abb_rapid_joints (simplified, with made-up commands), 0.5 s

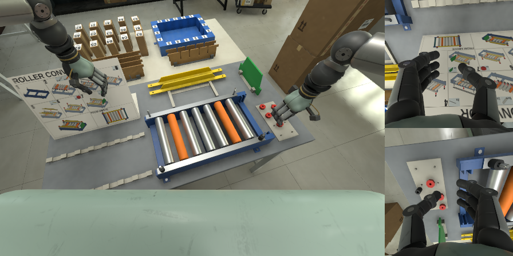R joints 106 64 -118 104 -74 6 22, 485 -391 138, -1 4 -100, -29 96 4, 31, tips 0 -25 145, 23 23 146, 0 24 147, -23 24 146. L joints 121 48 -133 87 -72 21 45, 568 400 215, 0 0 -100, -18 98 0, 38, tips 0 29 145, 23 -27 147, 0 -27 147, -23 -27 146. Torso joints 749. Base. Head 0 60. Camera 122 -1 678, 50 0 -87, 0 -100 0
T_ROB_R: MoveAbsJ [106.4,64.0,-118.1,103.7,-74.3,5.5,21.5], v10, fine, tool0;
T_ROB_R: g_MoveTo 31.3;
T_ROB_R: Set_thumb [0.0,-25.2,144.9];
T_ROB_R: Set_index [23.0,23.5,146.5];
T_ROB_R: Set_middle [0.0,23.7,146.8];
T_ROB_R: Set_ring [-23.0,23.7,146.4];
T_ROB_L: MoveAbsJ [120.8,48.2,-133.2,87.3,-71.6,20.7,45.0], v10, fine, tool0;
T_ROB_L: g_MoveTo 37.8;
T_ROB_L: Set_thumb [0.0,28.6,145.1];
T_ROB_L: Set_index [23.0,-27.0,147.0];
T_ROB_L: Set_middle [0.0,-27.0,147.0];
T_ROB_L: Set_ring [-23.0,-27.0,146.5];
Set_torso [748.9];
Set_base [0.0,0.0,0.0];
Set_head [0.1,60.0];

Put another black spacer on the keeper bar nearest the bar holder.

T_ROB_R: MoveAbsJ [99.4,59.6,-116.3,82.6,-71.8,7.2,53.1], v200, fine, tool0;
T_ROB_R: g_MoveTo 31.9;
T_ROB_R: Set_thumb [0.0,-25.3,144.8];
T_ROB_R: Set_index [23.0,23.1,146.7];
T_ROB_R: Set_middle [0.0,24.2,146.8];
T_ROB_R: Set_ring [-23.0,22.9,146.6];
T_ROB_L: g_MoveTo 38.5;
T_ROB_L: Set_thumb [0.0,28.3,145.0];
T_ROB_L: Set_index [23.0,-27.3,146.9];
T_ROB_L: Set_middle [0.0,-27.3,146.9];
T_ROB_L: Set_ring [-23.0,-26.9,146.4];
Set_base [0.0,-0.1,0.0];
